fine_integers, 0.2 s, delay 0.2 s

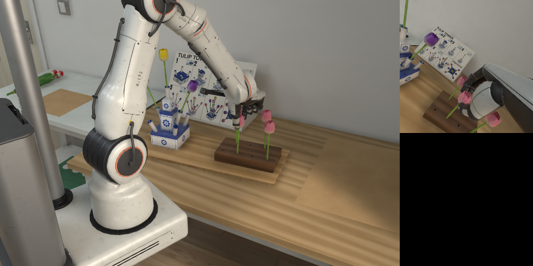R 622 187 194, 17 23 -96, 81 53 27, 30, tips 21 41 177, 34 90 178, 9 92 178, -14 57 93, -30 56 84. Base. Camera -253 -751 850, 52 70 -49, 79 -61 -2
62235,18713,19418,14377,27081,4361,2960,2131,4050,17658,3373,9039,17764,863,9241,17780,-1423,5673,9318,-3016,5572,8428,0,0,0

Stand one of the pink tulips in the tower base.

62295,18673,20004,14381,27080,4367,1333,2204,4867,17447,3346,8716,17747,864,8877,17636,-1413,5746,8593,-2933,5683,7785,3,0,0
